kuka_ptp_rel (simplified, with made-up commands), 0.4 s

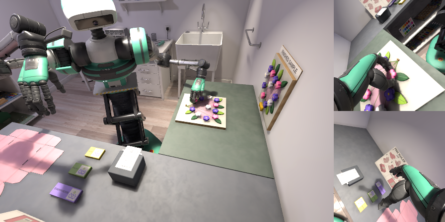R joints 109 40 -72 107 -106 98 -117, 487 -97 390, 0 0 -100, 100 0 0, 96, tips 15 -12 123, 21 106 124, 4 106 125, -13 107 122, -28 104 102. L joints -44 24 65 116 89 -89 -69, 177 495 55, 0 -1 -100, -80 60 0, 28, tips 15 -26 124, 24 -68 126, 7 -69 125, -10 -42 56, -22 -42 51. Torso joints 282. Base. Camera 961 198 667, -75 10 -65, 19 98 -7

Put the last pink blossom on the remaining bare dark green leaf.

L: PTP_REL {A1 0.26, A2 -0.44, A3 -0.94, A4 -0.53, A5 -0.81, A6 0.90, A7 -0.33}
L: GRIP(13.2)
L: SET_ring({ring_x -0.3, ring_y -1.1, ring_z -0.1})
